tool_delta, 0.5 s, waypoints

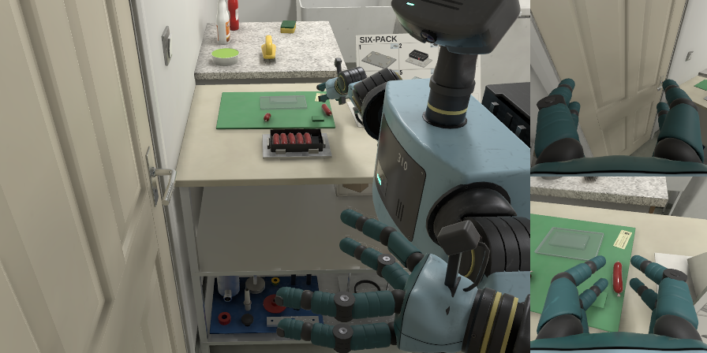R 212 726 1538, -17 57 80, 98 0 20, 32, tips 19 -24 131, 19 24 131, -19 24 131, -19 -24 131. L 53 344 340, -85 7 52, 52 5 85, 112, tips 19 66 131, 19 -66 131, -19 -66 131, -19 66 131. Base. Camera 817, -1 57 82, 100 1 0

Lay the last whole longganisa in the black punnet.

R463498543501500499499i500500500m500500500r500500500 L500500500 B500500500
